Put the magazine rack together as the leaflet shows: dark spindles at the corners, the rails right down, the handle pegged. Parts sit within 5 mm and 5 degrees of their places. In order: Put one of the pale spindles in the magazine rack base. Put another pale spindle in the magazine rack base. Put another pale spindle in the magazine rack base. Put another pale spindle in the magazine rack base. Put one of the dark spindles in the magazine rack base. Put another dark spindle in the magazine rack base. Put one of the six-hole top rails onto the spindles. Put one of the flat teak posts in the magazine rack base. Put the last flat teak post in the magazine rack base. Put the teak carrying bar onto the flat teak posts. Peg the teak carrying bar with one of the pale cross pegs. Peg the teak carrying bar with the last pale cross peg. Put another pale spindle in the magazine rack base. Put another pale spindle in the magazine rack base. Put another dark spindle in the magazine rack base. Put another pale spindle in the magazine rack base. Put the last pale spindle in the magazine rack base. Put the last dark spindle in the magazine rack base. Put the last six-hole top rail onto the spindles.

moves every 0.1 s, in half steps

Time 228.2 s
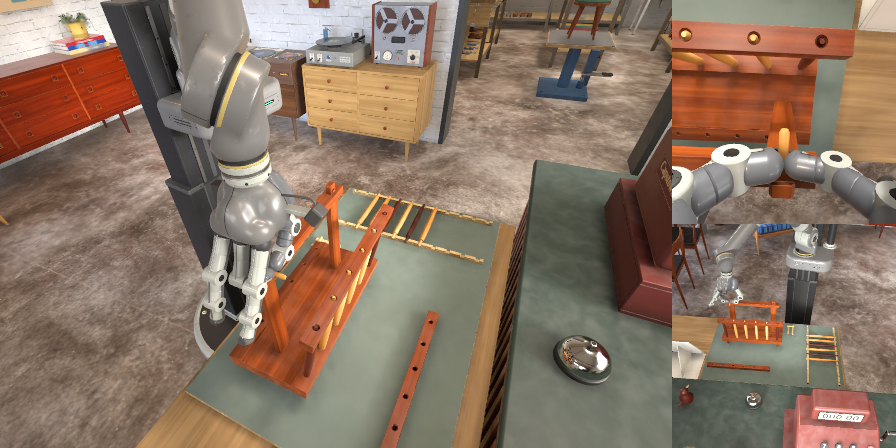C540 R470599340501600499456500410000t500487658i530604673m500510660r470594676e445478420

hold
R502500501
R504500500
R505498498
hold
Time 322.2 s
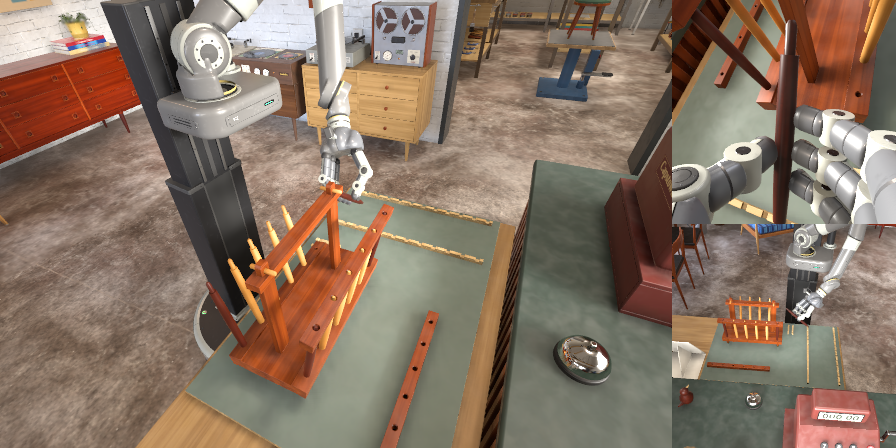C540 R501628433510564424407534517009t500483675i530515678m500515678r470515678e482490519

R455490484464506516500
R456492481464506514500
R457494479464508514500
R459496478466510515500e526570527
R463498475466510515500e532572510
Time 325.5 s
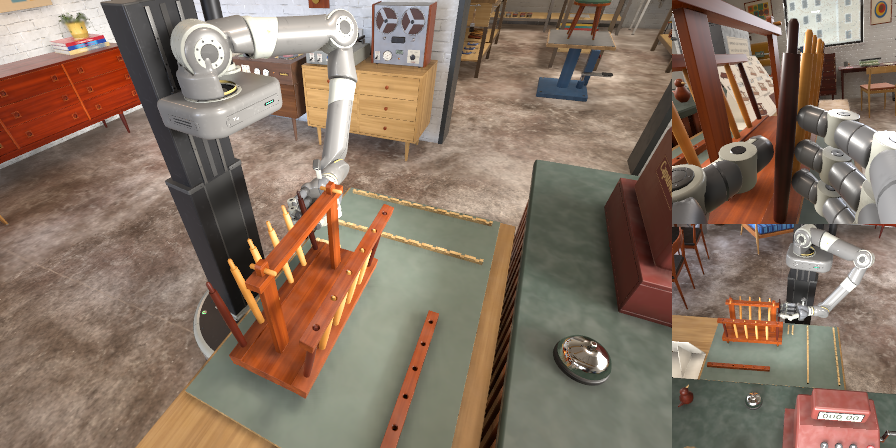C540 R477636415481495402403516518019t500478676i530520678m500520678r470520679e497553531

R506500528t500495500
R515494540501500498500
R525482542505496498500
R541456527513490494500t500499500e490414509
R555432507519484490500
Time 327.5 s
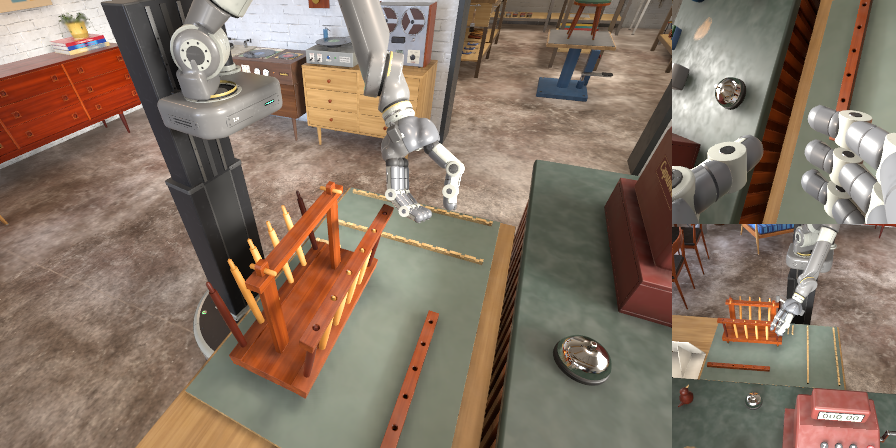C540 R543603381531571437418553520035t500470676i530528678m500528678r470527679e482478479

R516560410537504504500
R505566414536504506500
R498570418535504509500
R486572415534504511500
R481574417534504513500
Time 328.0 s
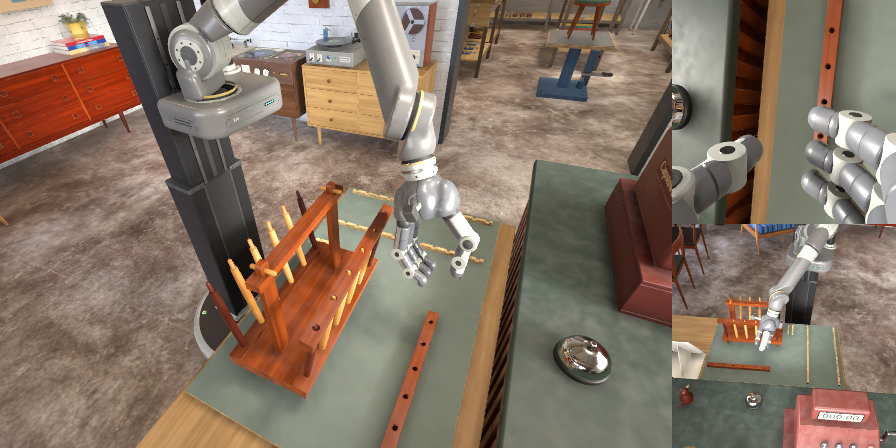C540 R542623358521591463415535539035t500470676i530528678m500528678r470527679e495498459

R475572420533502515500
R473572425532500517500
R472566433528498515500
R473560442527498515500
R476556452523498513500
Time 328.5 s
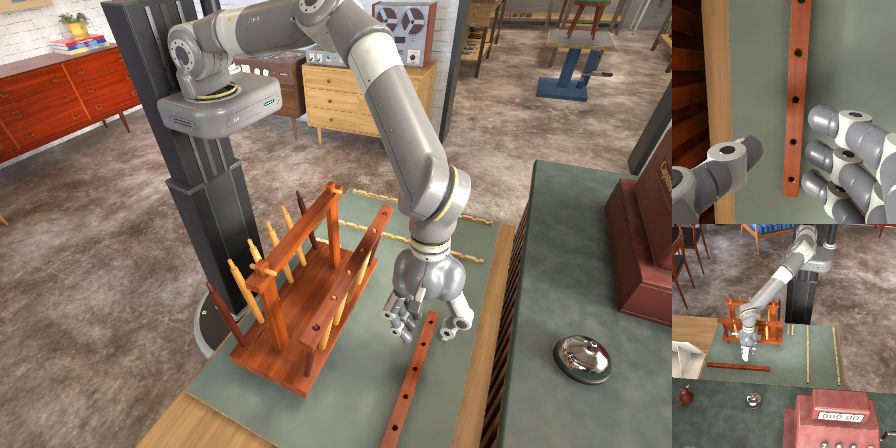C540 R534641340505599490411509545035t500470676i530528678m500528678r470527679e496527431

R477562459518498509500
R481564465513498505500
R488552476507498503500
R494536489504500501500
R499520497
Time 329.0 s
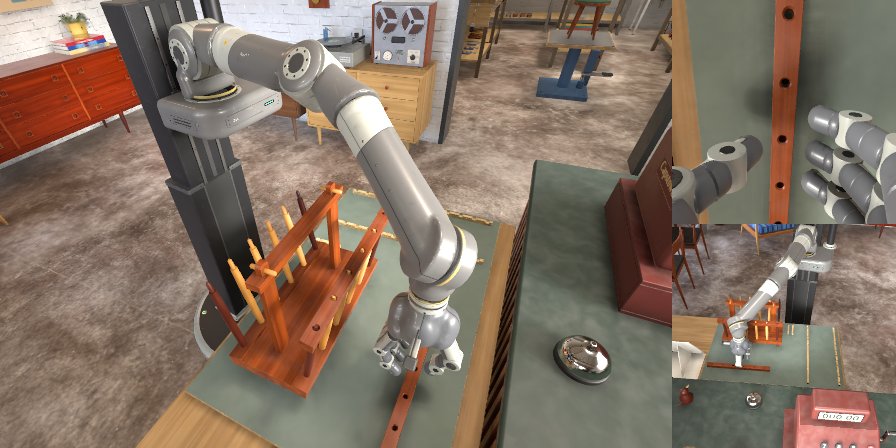C540 R530655334499600500411499545035t500470676i530528678m500528678r470527679e487549415

hold
hold
hold
R500512500
R500526500
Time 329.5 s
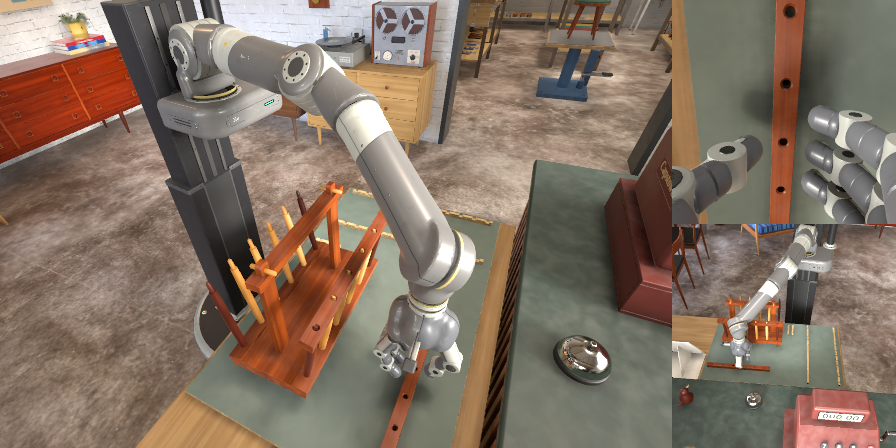C540 R530657334500600500411500545035t500470676i530528678m500528678r470527679e487551414

R500536500
R500540500
R500534500
R500522500t500505500i500495500m500495500r500495500
R500512500t500506500i500494500m500494500r500494500
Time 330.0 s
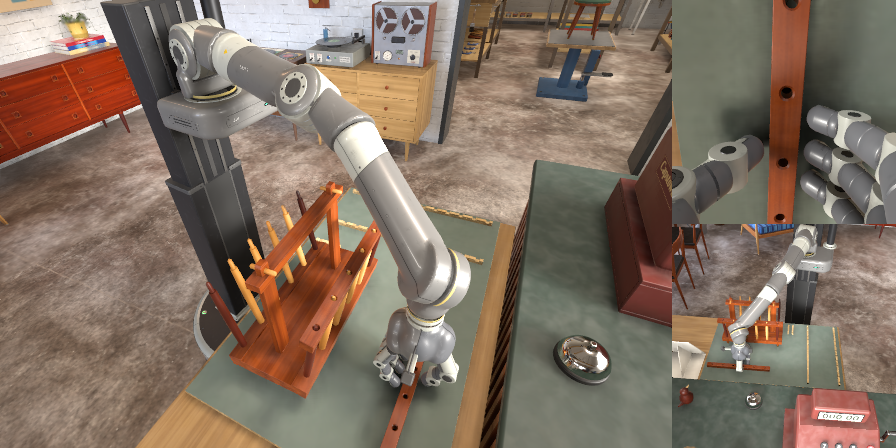C540 R530666334500600500411500545030t500472676i530526679m500526679r470525679e484559413

Ri500494500m500494500r500494500
R501500498t500506500i500494500m500494500r500494500
Rt500506500i500494500m500494500r500494500
R500500500t500501499i500498499m500498499r500498499
Rt500509497i500495498m500495498r500495498
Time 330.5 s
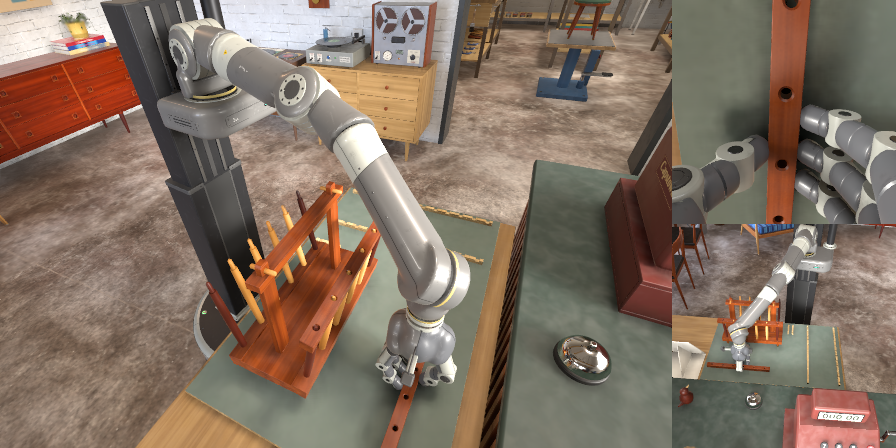C540 R530666333500600500411500545022t500476677i530520679m500520679r470520679e484560412

Rt500518492i500491496m500491496r500491496
Rt500524489i500488495m500488495r500487495
Rt500523490
Ri500488496m500488496
R500496500
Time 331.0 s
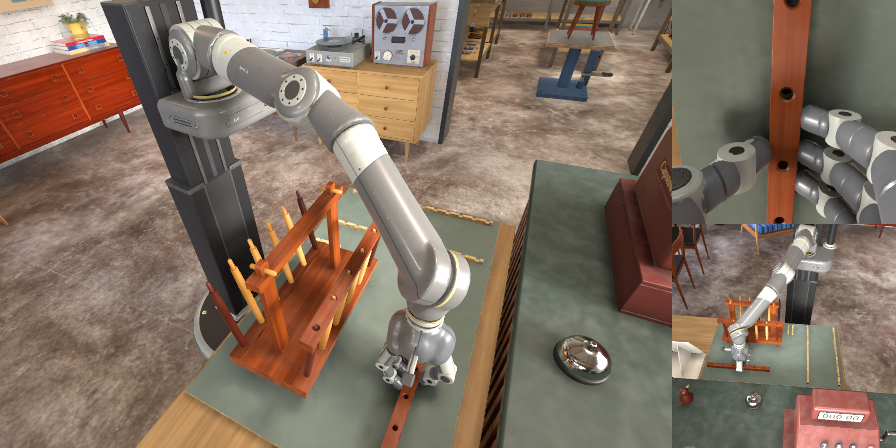C540 R530666333500600500411500545019t500478675i530520678m500520678r470520678e484560412

R500486500
R500470500
R501444503
R500422506500498500500
R498406510
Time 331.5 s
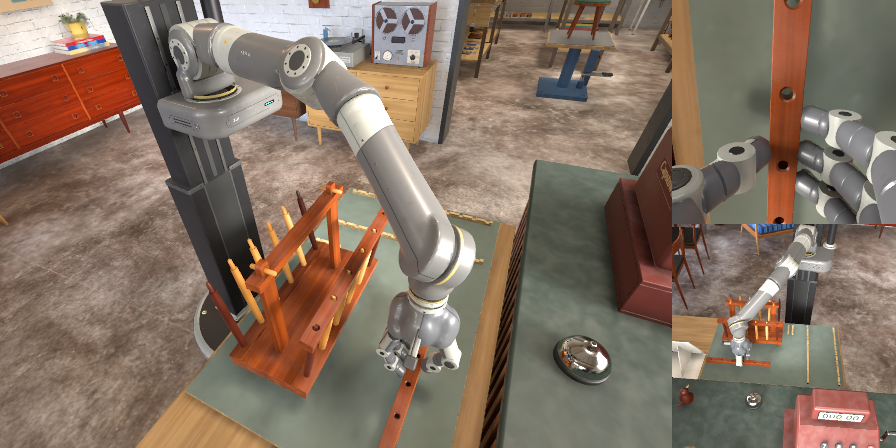C540 R531652334501600499410501544019t500478675i530520678m500520678r470520678e487548415

R496400516
R490398520
R483398521
R475400525500500500500
R471404525501500498500
